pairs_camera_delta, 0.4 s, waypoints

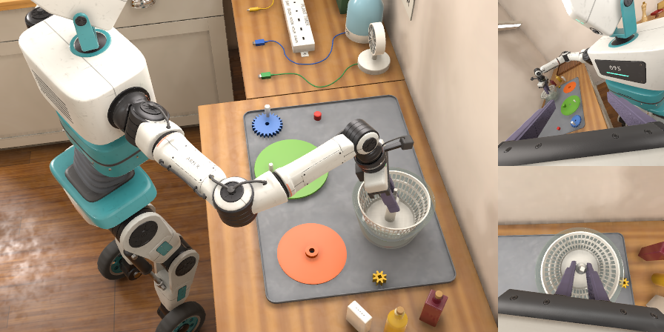R 349 86 1520, 43 57 70, -9 79 -60, 25. L -205 -479 1645, 24 95 -19, -91 29 28, 128. Base. Camera 2299, -6 -61 -79

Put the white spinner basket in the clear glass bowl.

R: position x=+0 y=+5 z=+8 rotation rx=+0.0 ry=-0.2 rz=-0.3 grip=-25 | L: position x=-1 y=+0 z=+1 | base forward=-1 left=+0 turn_left=+0.0
